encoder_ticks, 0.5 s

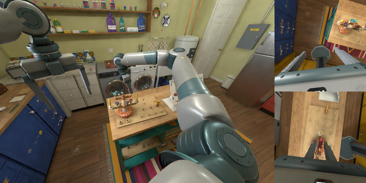R joints 108 54 -109 96 -86 96 -26, 597 -434 245, -10 -21 -97, -91 41 0, 33. L joints 114 8 -84 91 -66 99 -94, 519 -63 430, 0 0 -100, 0 -100 0, 128. Torso joints 797. Camera 121 -62 677, 59 -55 -59, -68 -73 0
3278,2660,802,3136,1072,3142,1752,33,3342,2140,1095,3085,1295,3169,980,128,797

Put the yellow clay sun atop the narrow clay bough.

3313,2667,819,3130,1091,3187,1736,33,3342,2140,1095,3085,1295,3169,981,128,797
